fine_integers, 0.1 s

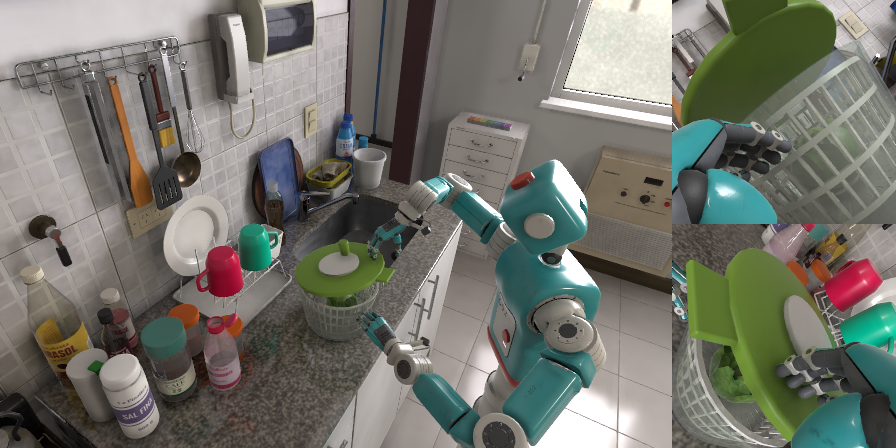R 332 -163 197, 0 11 -99, 98 20 3, 51, tips 10 0 82, 14 61 83, 3 62 83, -8 63 80, -19 62 71. L 368 -42 83, 22 -72 -66, -48 50 -72, 52, tips 10 0 82, 14 -61 83, 2 -62 83, -8 -62 80, -18 -62 71. Camera 502 626 818, -5 -83 -56, -100 4 3
33229,-16321,19706,-19359,-23799,-1389,5143,987,25,8228,1436,6079,8336,263,6237,8268,-821,6251,8030,-1851,6212,7090,36766,-4161,8308,8704,-27137,13009,5209,972,18,8220,1395,-6141,8316,220,-6219,8257,-840,-6245,8016,-1841,-6229,7082

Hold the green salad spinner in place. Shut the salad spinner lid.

32593,-16120,16869,-18891,-24321,-316,4943,991,14,8226,1371,5689,8351,267,6195,8271,-824,6239,8031,-1864,6317,7101,36769,-4180,8310,8700,-27137,12999,5303,941,43,8251,1391,-6158,8314,237,-6383,8255,-845,-6263,8012,-1843,-6385,7032
